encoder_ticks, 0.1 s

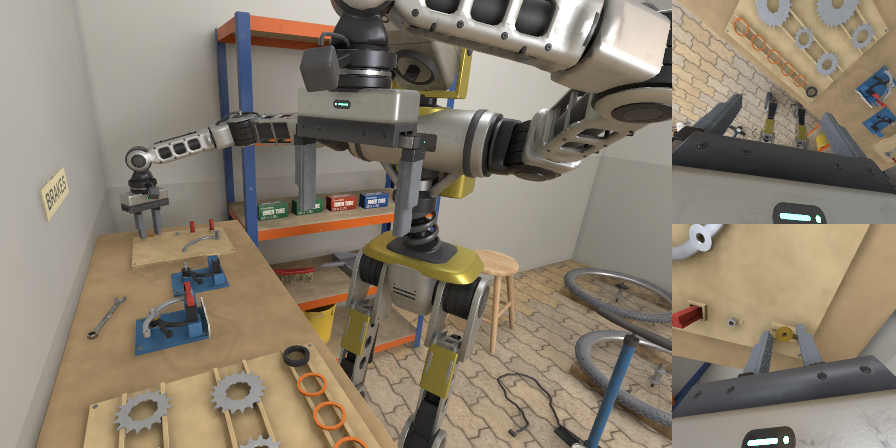R joints 21 86 -37 59 95 -74 -122, 309 -673 890, 0 0 -100, 100 4 0, 34. L joints 114 26 -93 80 -69 101 -124, 476 111 1167, 0 0 -100, 0 -100 0, 110. Torso joints 448. Base. Camera 785 310 1283, -77 -54 -34, -59 81 4
2287,3023,1628,2718,3126,1202,658,34,3351,2341,985,2960,1259,3194,635,110,448,0,0,2048

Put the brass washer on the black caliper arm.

2290,3019,1629,2712,3122,1201,656,34,3350,2340,985,2960,1259,3194,635,110,448,0,0,2048
